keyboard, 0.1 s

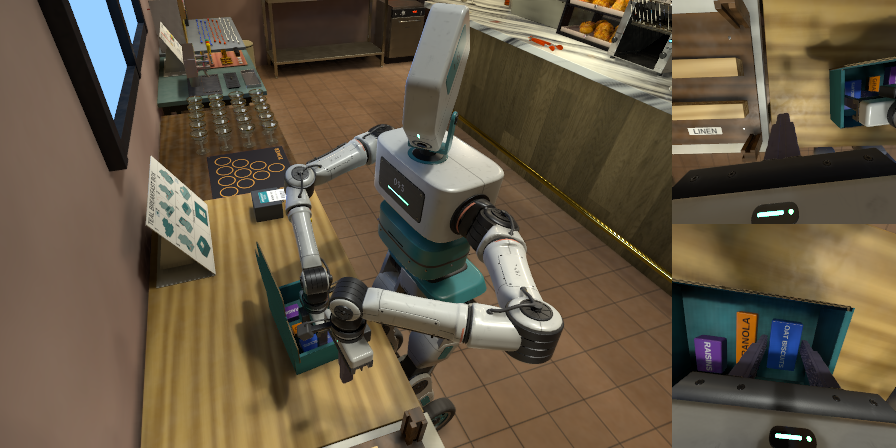R -50 988 666, 0 100 0, 41 0 -91, 62. L 25 812 462, 0 100 0, -41 0 91, 0. Base. Camera 1008, 0 64 77, 100 0 0

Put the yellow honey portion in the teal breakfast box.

R> r18
